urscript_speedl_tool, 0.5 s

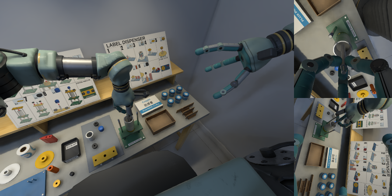R 202 227 325, -79 60 12, -16 -40 90, 142, tips 0 -82 147, 71 41 147, -71 41 147. L -93 444 325, 0 100 0, 47 0 -88, 6, tips 0 12 144, 9 -5 143, -9 -5 144. Base. Camera 1499, 0 73 68, 100 0 0

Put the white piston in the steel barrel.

speedl(in_tool([0.000, 0.000, 0.000, 0.00, 0.00, 0.00]), a=5) # right
rq_move(0) # right
set_thumb([0.000, 0.000, 0.000]) # right
set_index([0.000, 0.000, 0.000]) # right
set_middle([0.000, 0.000, 0.000]) # right
speedl(in_tool([0.000, 0.000, 0.024, 0.00, 0.00, 0.00]), a=5) # left
rq_move(255) # left
set_thumb([0.000, 0.000, 0.000]) # left
set_index([0.000, 0.000, 0.000]) # left
set_middle([0.000, 0.000, 0.000]) # left
set_base([0.000, 0.000, 0.000])
